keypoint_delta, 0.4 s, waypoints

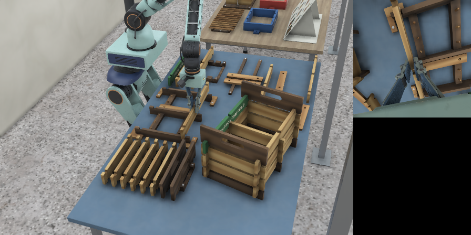R 6 1055 1431, 0 100 -2, -94 1 35, 11. Base. Camera 1944, -4 61 79, 100 7 0

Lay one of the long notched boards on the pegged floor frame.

R499519500490501503511501495 B500500500
